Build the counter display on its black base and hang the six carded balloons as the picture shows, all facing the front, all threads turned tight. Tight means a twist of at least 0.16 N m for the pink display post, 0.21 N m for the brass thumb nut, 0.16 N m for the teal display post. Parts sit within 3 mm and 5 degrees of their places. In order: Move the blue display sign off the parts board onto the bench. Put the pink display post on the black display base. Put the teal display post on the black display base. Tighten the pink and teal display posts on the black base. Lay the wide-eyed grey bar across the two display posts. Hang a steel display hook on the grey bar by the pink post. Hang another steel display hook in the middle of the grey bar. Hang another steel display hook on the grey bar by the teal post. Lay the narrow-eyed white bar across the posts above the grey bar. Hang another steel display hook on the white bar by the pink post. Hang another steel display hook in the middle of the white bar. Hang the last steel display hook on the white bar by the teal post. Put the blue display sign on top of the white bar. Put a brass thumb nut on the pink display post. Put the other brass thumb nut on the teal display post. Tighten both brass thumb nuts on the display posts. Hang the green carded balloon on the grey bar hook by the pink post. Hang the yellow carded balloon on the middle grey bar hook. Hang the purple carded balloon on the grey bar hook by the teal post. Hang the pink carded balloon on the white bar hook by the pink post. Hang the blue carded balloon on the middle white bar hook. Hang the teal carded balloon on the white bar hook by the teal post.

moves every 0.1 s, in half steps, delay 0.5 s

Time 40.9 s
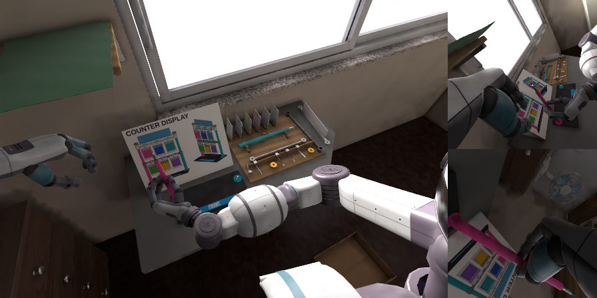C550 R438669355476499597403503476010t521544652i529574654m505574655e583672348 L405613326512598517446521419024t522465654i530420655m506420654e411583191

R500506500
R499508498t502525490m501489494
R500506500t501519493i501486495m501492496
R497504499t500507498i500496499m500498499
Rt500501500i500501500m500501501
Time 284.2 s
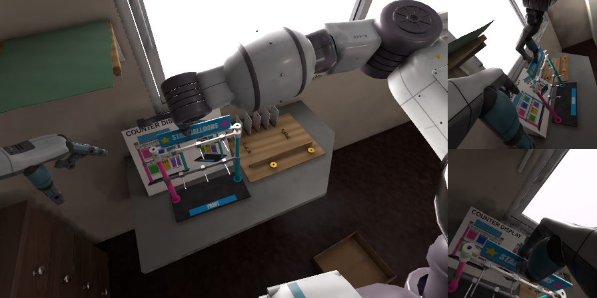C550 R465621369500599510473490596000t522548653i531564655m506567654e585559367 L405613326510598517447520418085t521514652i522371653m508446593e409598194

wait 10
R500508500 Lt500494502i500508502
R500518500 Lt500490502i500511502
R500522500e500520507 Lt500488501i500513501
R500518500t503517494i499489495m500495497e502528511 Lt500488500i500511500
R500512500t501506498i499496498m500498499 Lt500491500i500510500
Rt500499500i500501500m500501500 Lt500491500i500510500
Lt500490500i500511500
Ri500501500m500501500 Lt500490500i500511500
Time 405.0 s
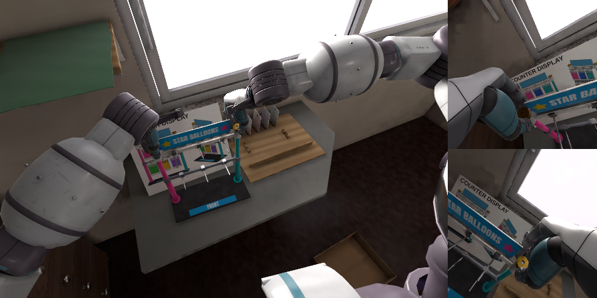C550 R503632382500600500459500591017t519536653i535573655m508574653e630576378 L437632361500600499554500416018t524465653i534425655m508429654e400601237

R504498502502522499500 L501500502502524499500
R503498501500524500500t509524493 L503498501502524499500t496476492
R501498502499524498500 L503498501500522500500
L503500501500514500500
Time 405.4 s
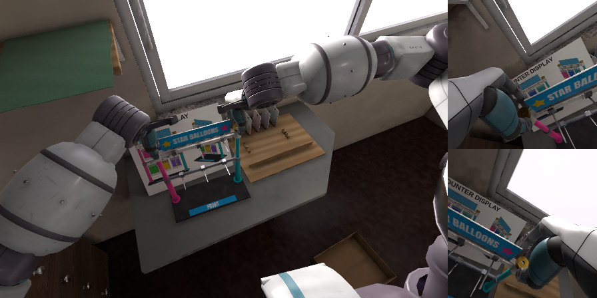C550 R503632382500600500474500597017t517536652i535572654m508574654e625575378 L437632361500600500539500408017t525465653i535426655m508429654e400600233

Rt510524492 Lt495476492m500509496
hold
R504498502500502500500
Rt508519495i497491497m500492497 Lt495482495i497512496m500507497
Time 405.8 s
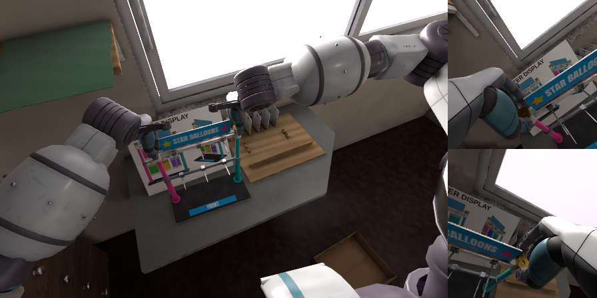C550 R503632382500600500490500599017t517536652i535572654m508575654e621574378 L437632361500600500525500403017t525465653i535426655m508430654e400600231

Rt503506499i499497499m500497499 Lt498494499i499504499m500502499
Rt500499500i500501500m500501500 Lt500501500i500499500m500499500
hold
R503500501i500501500m500501500 Lm500499500
Rt501500500m500501500 L503500501500502500500t499500500i500499500m500499500
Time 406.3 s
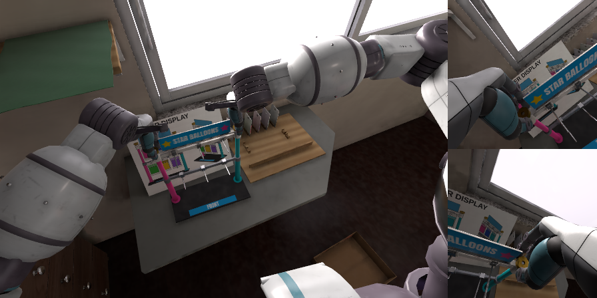C550 R503632382500600500492500600017t517536652i535572654m509575654e620574378 L437632361500600500523500403017t525465653i534425655m508429654e400600230

Rt500498500i500502500m500503500 Lt499502500i500497500m500497500
Rt502494500i500509499m500507500 Lt498507500i500491500m501490500
Rt503492500i500514499m500509500 Lt496509500i499490500m501483500
Rt503496500i498512499 Lt497505500i499493500m502484500
Rt502500500i498505500 Lt498500500m501494500
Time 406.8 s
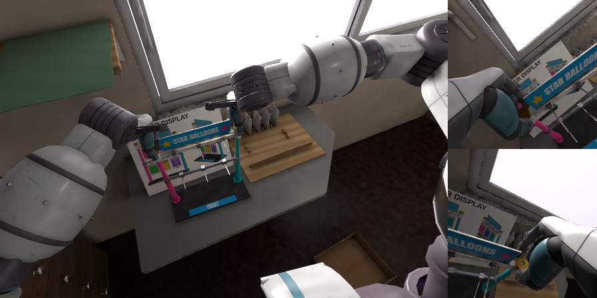C550 R503632383500600500492500600022t517533653i536574655m509576654e620574378 L437632361500600500522500403021t526467653i535423655m507428654e400600230

Rt501503501i498499501 Lt499497500i500500499m500501500
R500500500500494500500 L498500501500496500500t499497500
R500500500500470500500t501502500e534500501 L498500501500470500500t499497500
R500500500500442500500t501501500 L500500500500440500500
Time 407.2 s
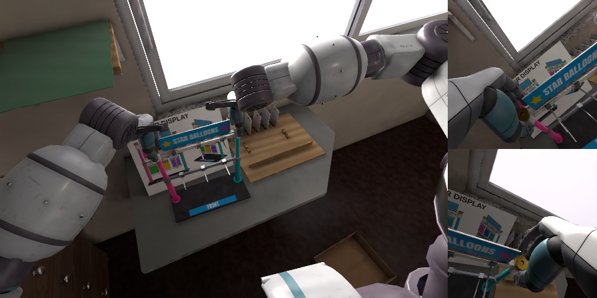C550 R504632383500600500492500600039t520527653i535587654m509585654e620574378 L437632361500600500522500402041t523474653i534414655m509412654e400600230

R501500502500426500500 L502498499500424500500t500499500
R501500502499426503500e572526500 L503498501498426501500e499508570
R501500502499450503500 L498500501499452503500
L498500501499480503500
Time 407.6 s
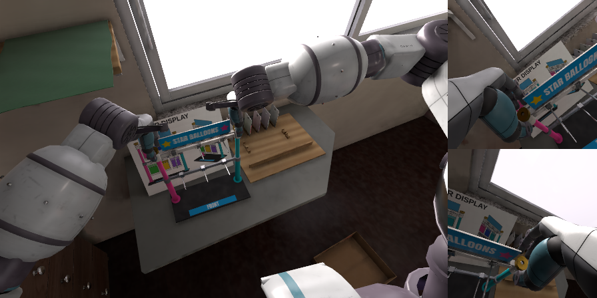C550 R503632382501600500484500599036t521529653i533586655m509586654e622574378 L437632361500600500529500404038t521471653i534414654m509413654e400600231

hold
Rt500502500i500498500m500499500 Lt500498500m500501500
Rt500505500i500495500m500496500 Lt500495500i500503500m500504500
Rt500505500i500495500
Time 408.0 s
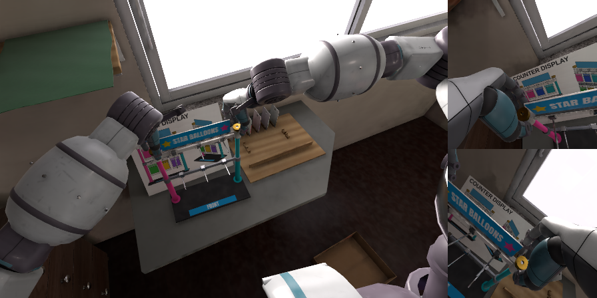C550 R504632383501600501442500581036t521530653i533586655m509586654e634577378 L437632361501600501569500428037t521470653i534414654m509413654e400601242

Rt500505500i500494500m500496500 Lt500499500i500503501m501504501
Rt500499500i500494500m500496501 L500500500t500501500i500503501m501504501
Ri500494500m500496501 Li500504500m500504500
Ri500494500m500495500 Li500506500m500506500
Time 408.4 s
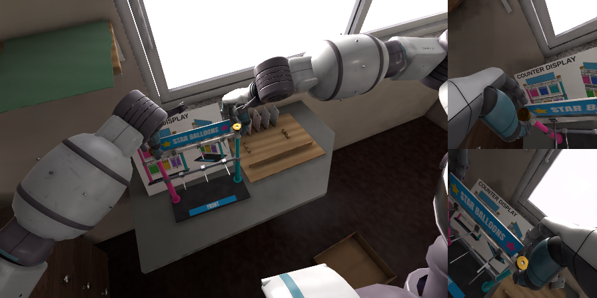C550 R503632382500600501441500580032t521532653i533584655m509585654e635577378 L437632361500600500570500429034t521469653i534414654m509415654e400602242

Ri500500499m500494500 Li500506500m500506500
Rm500494500 Li500506500m500505500
Rm500495500 Li500506500m500506500
Rt500507499i500497500m500498499 Li500506500m500506500
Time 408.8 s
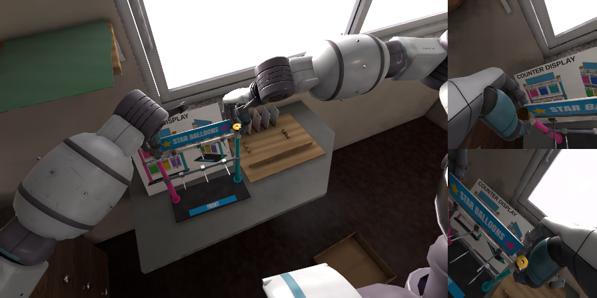C550 R503632382500600500441500581026t521532654i533577655m509579655e635578378 L437632361500600500570500429029t521468653i534418655m509420655e400602243

Rt501517496i499492498m500494496 Lt501489498i499505498m500504498
Rt502526493i498488497m500490494 Lt502479495i498508497m499507496
Rt503527492i498487496m499488494 Lt503471492i497511495m499510494
Rt502519495i499491497m499491496 Li498512495m499511494
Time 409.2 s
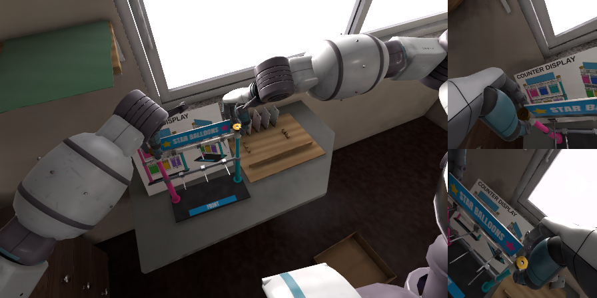C550 R503632383500600500441500581024t521531654i533577654m509574656e635578378 L437632361500600500570500429024t521469653i534425655m509426655e400602243

Lt504473492i498515495m499513494
Rt502517495m500492496
hold
hold
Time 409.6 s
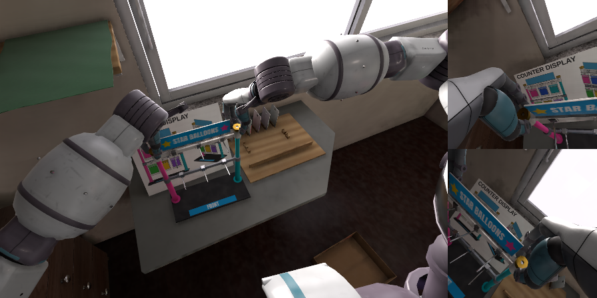C550 R503632382500600500441500580020t521535653i533575654m509574654e635578378 L437632361500600500570500429019t520466653i534426655m509427655e400602243

R500500500500508500500 L500500500500508500500
R500498500500518500500 L500500500500518500500
R499498498500522500500 L500500500500522500500
R500500500500522500500t504519495m499491496 L502500499500522500500
R500498500500522500500t505522494i498490497m499489496 L503500501500522500500
R500498500500524500500t506524493i498489497m499488495 L503500501500524500500
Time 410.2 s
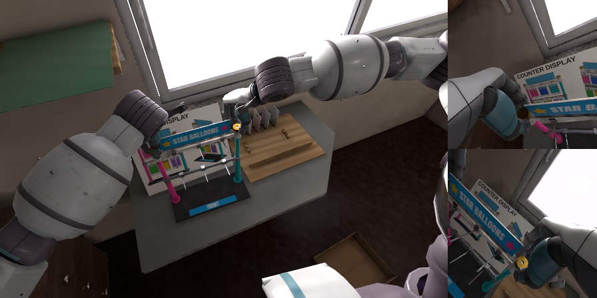C550 R503632383500600500442500582020t521534653i534575654m509574654e635578378 L437632361500600500569500427019t520466653i535426655m509428654e400602242

R500498500502524499500t506525492m499487494 L503500501499524498500
R500498500501524497500t507525492e474482498 L500498500500522500500
R500500500499522498500i497489496 L500498500502522499500
R501498502500522500500 L503498501502522499500t498474491m499510495
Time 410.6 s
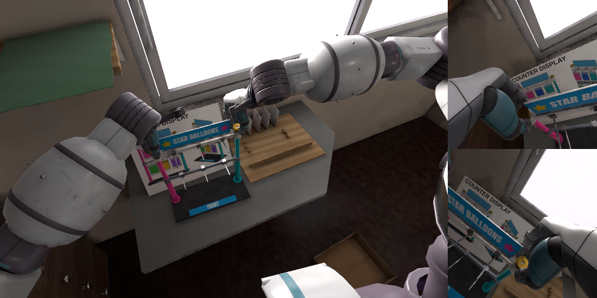C550 R503632382500600500455500589020t519535653i534574654m509575654e631577378 L437632361500600500557500418018t523466653i535426655m509429654e400601238

R503498501500524500500t509524493m500488495 L503498501500524500500
R501500502502524499500 L503498501500524500500t495475492m500509496
R501500502501524497500 L501498502502524499500
R503498501499522498500 L503498501502522499500
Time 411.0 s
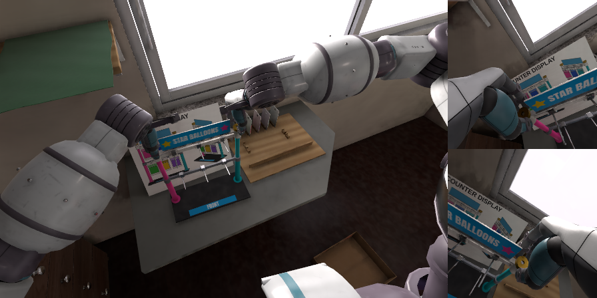C550 R503632382500600500470500595018t518536652i534574654m508574654e627574378 L437632361500600500543500410017t526465653i535426655m509430654e400600234

R503498501500514500500 L503498501500514500500t493475492i496516494
hold
Rt510524493
hold
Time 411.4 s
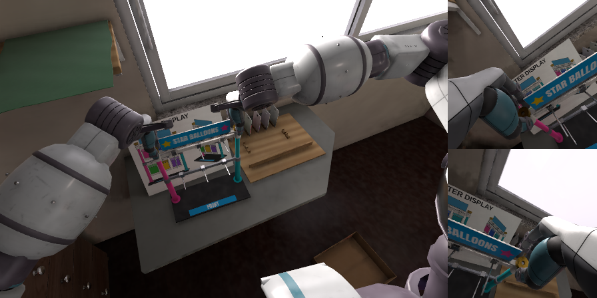C550 R503632382500600500486500599018t519536652i534573654m509575654e622574378 L437632361500600500528500404016t527464653i535426655m508430654e400599231

R503500501500500500500t508519495i498492497m499490496 L503498501500498500500t494481495i498512496m500506498
R503500501500484500500t502506499i499497499m500497499e522496500 L503498501500482500500t498494499i499504499m500502499
R503500501500468500500t499500500i500501500m500501500 L503498501500468500500t500501500i500499500m500499500
R504500502500472500500t499500500 L504500502500474500500
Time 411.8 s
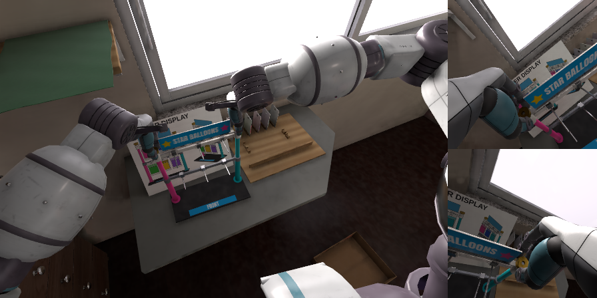C550 R503632382500600500491500600018t519536653i534573654m509575654e620574378 L437632361500600500523500403016t526464653i534425655m508431654e400599230

Rt499499500i500501500m500501500 Lt501500500i500499500
Rm500501500 Lt501500499m500500499
R500500500t499498499i500502500m500503500 L502500499t501502499i500497499m500498499
Rt500494500i500509500m500510500 L502500499500498500500t499505499i499491499m500490499
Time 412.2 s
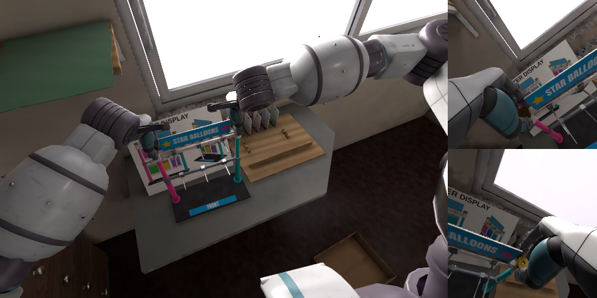C550 R503632382500600501480499598020t520535653i534574654m509575655e623573378 L437632361500600500534500406019t526466654i535424656m508429654e400600232

Rt501493500i500512500m500512500 Lt497509500i499488499m500483500
R500500500500498500500t502496500i499509500m500507500 Lt496505500i499492500m501484500
R500496500t502500500i499503500 L500498500t497501500i500498500m501493501
R500478500t501503500 L500480500t498497500i500501500m500501500
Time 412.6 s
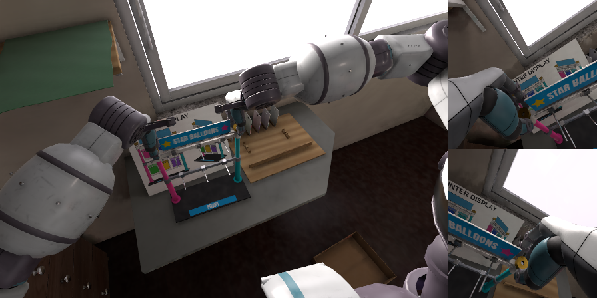C550 R503632383500600501475499597024t519532653i534576654m509577655e625574378 L437632361500600500538500407022t526468653i535423655m508428654e400601233

R501458502500498500500 L498458497500502500500t499496500
R508456509502486499500 L487452485501512502500m500502500
R516470513502478496500e535484495 L475460471504522502500
R514484510502482499500 L468470459506532501500
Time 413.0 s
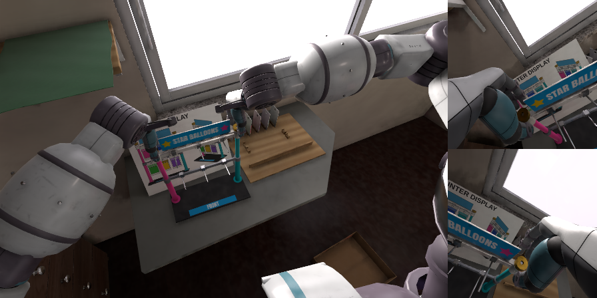C550 R503632383500600501474500597040t521527653i534587654m509587655e625574378 L437632361500600500539500408042t522474653i534413655m509411654e400601233

L461476454507536500500
L459482450507538500500
L458484451509538499500
L458486451509538499500e520490419
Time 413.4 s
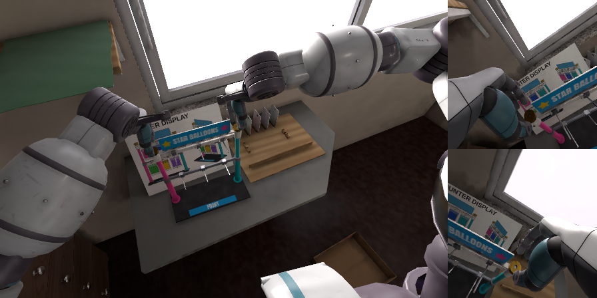C550 R505624384501600501466499594037t521530653i533586654m509587655e629571377 L435624358499600501531501405037t522471653i534413655m509414654e400599229

L458486451509538499500e521492431
L457486454508538497500
L454488456508538497500
L452488460508538497500
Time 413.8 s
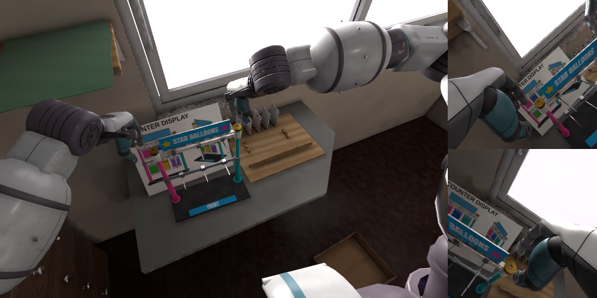C550 R505623385501600502463499593037t521530653i533586654m509587655e631571377 L427620349499600506505506400037t522470653i534414655m509414654e403594211

L450488461507538496500
L449488464507538496500
L446488466505538497500
L453490474503532498500
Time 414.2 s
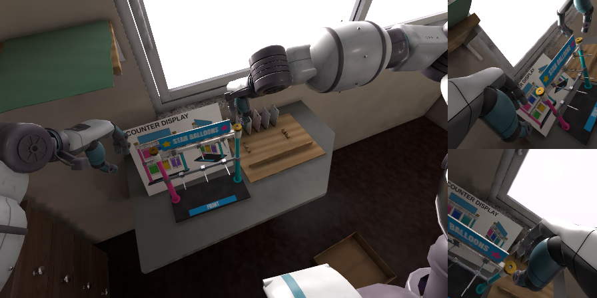C550 R506623385501600502463499593037t521530653i533586654m509587655e631570377 L418617339502599512479512403037t522470653i534414655m509414654e407592198

L464494483502524496500
L480498492501514497500
L489500498
L497500499
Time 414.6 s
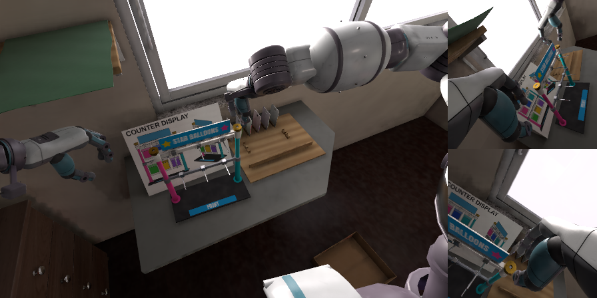C550 R506623385501600502463499593037t521530653i533586654m509587655e631570377 L408614332508598516454518413037t522470653i534414655m509414654e408593195

hold
hold
hold
hold
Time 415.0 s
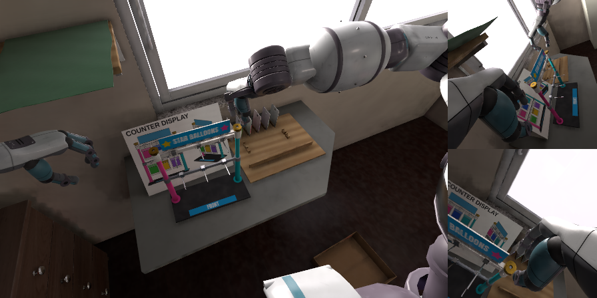C550 R505623385501600502463499593037t521530653i533586654m509587655e631570377 L403613330511598517444520419037t522470653i534414655m509414654e407594198

Rt500496501i499507502m500495497
Rt500483503i497521503m498480483
Rt501471502i494530502m498472463
Rt501467499i491531498m500476452
Rt500472496i493523495m501487461
Ri494513496
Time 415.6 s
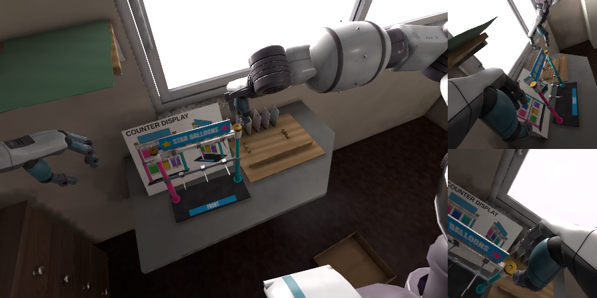C550 R505623385501600502463499593037t521529653i533587655m509586654e631570377 L403613329511598516445520419037t522470653i534414655m509414654e407594198

Rm501497491
Rm500500494
hold
R499500503500498500500t500506502i500498501
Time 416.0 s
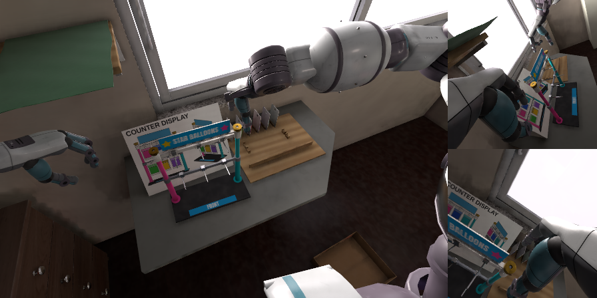C550 R506623385501600502463499593075t522494654i525623655m508555604e631570377 L403613329511598516445520419037t522470653i534414655m509414654e407594198

R502498513501492497500t500510502i500495502
R506496527502484496500t500513501i500492502
R511496541503474498500t500511500i500490501
R515498550504466499500t500509499i500490500 L500500500
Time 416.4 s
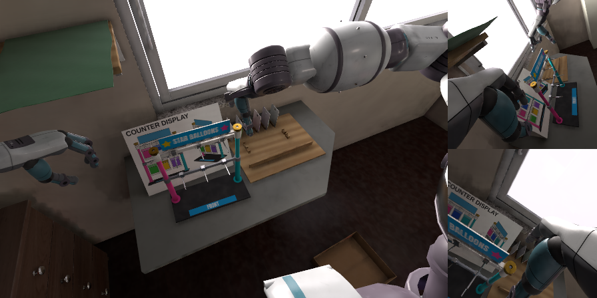C550 R506623385501600502463499593085t521486652i522630653m508554594e631570377 L403613329511598516445520419037t522470653i534414655m509414654e407594198

R520504554506464498500t500509500i500490500
R523512552506462498500t500510500i500490500
R522520548504462499500t500511500i500490500e549528498
R524526546504462499500t500511500i500489500e551532497
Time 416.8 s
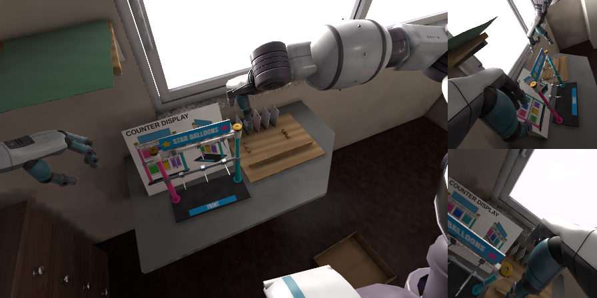C550 R506623388503600503456499590070t521498654i522623655m508554593e632571377 L403613329511598516445520419037t522470653i534414655m509414654e407594198

R524536542506462501500t500510500i500489500e548536496
R524544539506462501500t500509500i500489500
R524550539506462501500t500508500i500489500
R521560539506462501500t500509500i501489500
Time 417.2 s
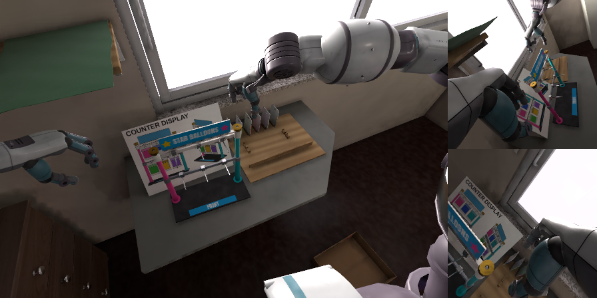C550 R511625400503600508432496573049t521511653i522608655m508554593e644577377 L403613329511598516445520419037t522470653i534414655m509414654e407594198

R517564539506462501500t500509500i501489500
R515568540507462503500t500509500i501489500e521552498
R511572541507462503500t500510500i501489500e512550499
R506574544507462503500t500510500i500495500e503554501
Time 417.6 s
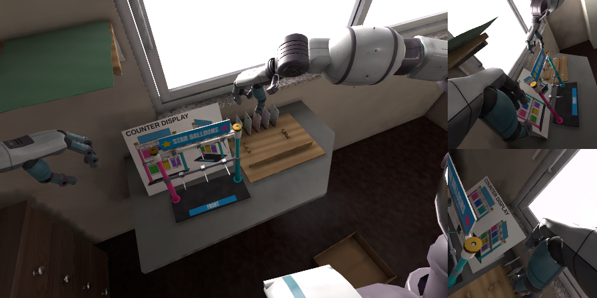C550 R515633409501599513414494551031t521523653i522594655m508554593e653585376 L403613329511598516445520419037t522470653i534414655m509414654e407594198

R499576549506462501500t500504500i500495500e488560503
R496578551504462502500t500504500i500496500e479566505
R489578556505462504500t500502499i500496499e467572505
R485576561506462506500t501511497i502489497m500500497e453574505
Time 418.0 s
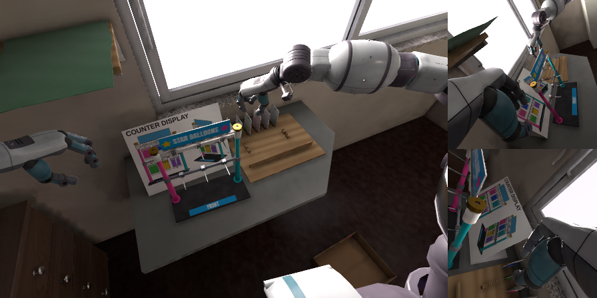C550 R518646417496598517404492526014t521533653i523581655m508554593e657596376 L403613329511598516445520419037t522470653i534414655m509414654e407594198

R478576563505462504500t500502500i500499500m501500500
R474572566505462504500t501506499i501494499m500500499
R475560556505468504500t501512496i502489496m500500497
R480542542506478501500t500497501i500503501m500500501
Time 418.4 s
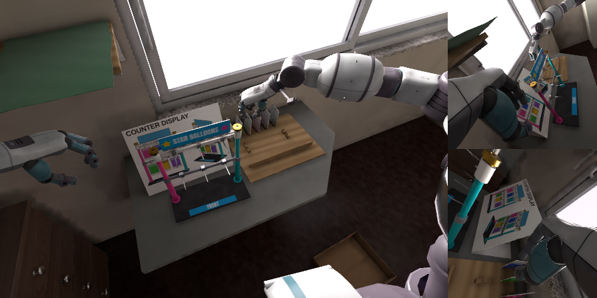C550 R517662428489598518401489499005t521540653i524575655m508554593e653609377 L403613329511598516445520419037t522470653i534414655m509414654e407594198

R488522525506488501500i499508502
R495510513503494501500
R501504504i499503501
hold
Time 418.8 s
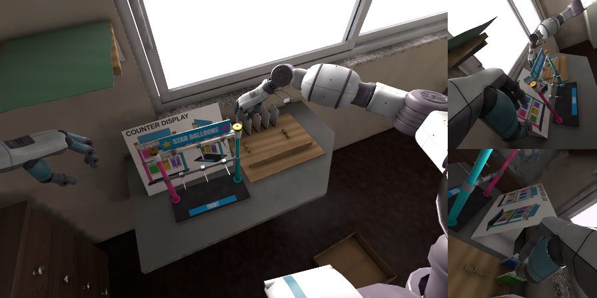C550 R511676441481597517405486473000t522548651i525567653m508554591e638623377 L403613329511598516445520419037t522470653i534414655m509414654e407594198

hold
hold
R496516501503500501500
R494530502
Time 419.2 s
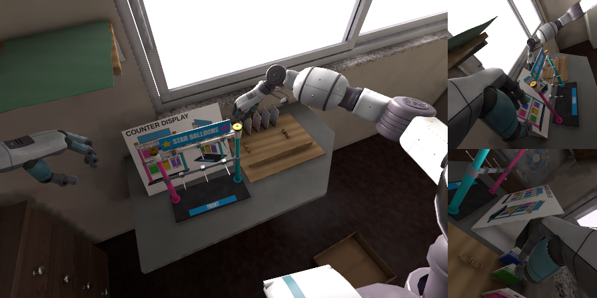C550 R510679444480596517407486467002t522542653i524574655m509554593e632626377 L403613329511598516445520419037t522470653i534414655m509414654e407594198

R496538501e493516497
R498530501e496512498
R500518500e499506498
R502506499e500502500
Re503498501
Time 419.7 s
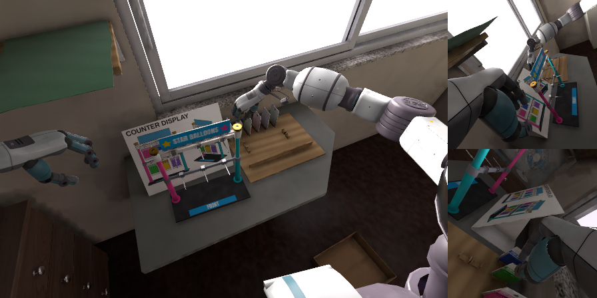C550 R509681444480596519407487467002t522542653i524574655m509554593e631628377 L403613329511598516445520419037t522470653i534414655m509414654e407594198

hold
hold
Rt500503500i501498500
Rt500506500i501494500
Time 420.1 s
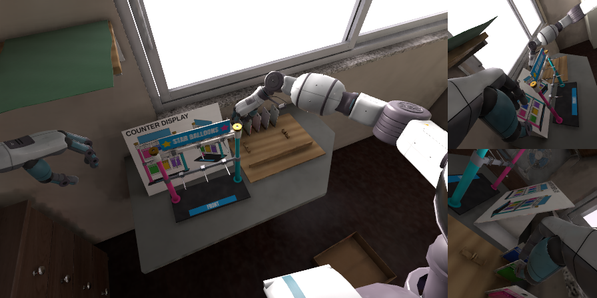C550 R509686445480596519407487467002t522542653i524574655m509554593e631629377 L403613329511598516445520419037t522470653i534414655m509414654e407594198

Rt500506500
Rt499506500i500494500
R500498500t499505500i500495500
R498488501t500503499i500496499
R498474501t501506497i501493497m500500497
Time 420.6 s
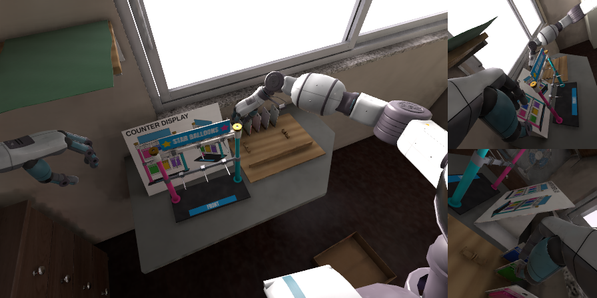C550 R509686444480596519407487467001t522543654i524573655m509554593e631629377 L403613329511598516445520419037t522470653i534414655m509414654e407594198

R500466500t501508497i501491497m500499496
R502468499i501492497
R500480500500498500500t501508498m500500496
Rm500500496
